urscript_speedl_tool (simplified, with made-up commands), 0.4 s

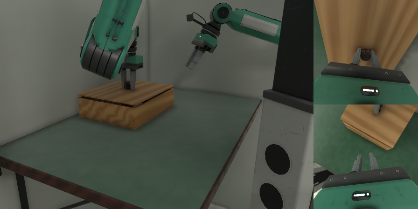R 126 173 1010, -49 86 -9, -20 -1 98, 24. L -109 264 1053, 0 100 0, -89 0 46, 29. Base. Camera 371, 0 31 95, 100 -1 0

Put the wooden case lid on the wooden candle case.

right: speedl(in_tool([0.000, 0.000, 0.000, 0.00, 0.00, 0.00]), a=5)
right: rq_move(200)
left: speedl(in_tool([-0.001, 0.000, 0.006, 0.00, 0.00, 0.01]), a=5)
left: rq_move(255)
set_base([0.000, 0.000, 0.000])
